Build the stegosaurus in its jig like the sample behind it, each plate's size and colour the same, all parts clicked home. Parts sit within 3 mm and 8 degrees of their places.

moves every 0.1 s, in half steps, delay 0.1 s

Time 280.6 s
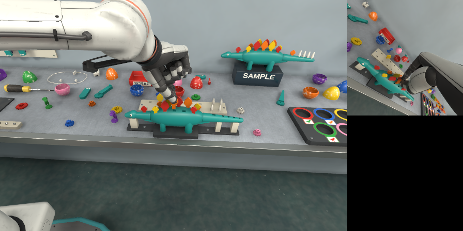C540 R500584373534594504511491599000t521557676i524575678m509564589r486560580l469560572e383520298

hold
hold
R501500502498500501500
R504500502
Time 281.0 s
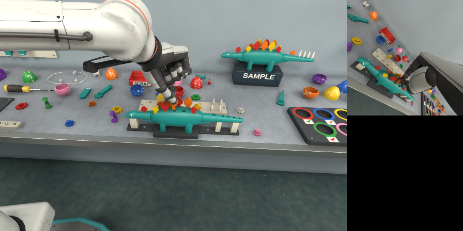C540 R500584373534594504511492599000t521557676i524575678m509564589r486560580l469560572e383520298

R504504502498500501500
R500508500
R498510501t507545477r500501500
R498510501
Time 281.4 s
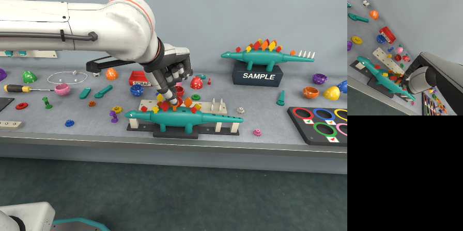C540 R500586374533594503511493599000t522557676i524575678m509564589r486560580l469560572e385520298

R497510500
R497510500
R499510498
R499510498
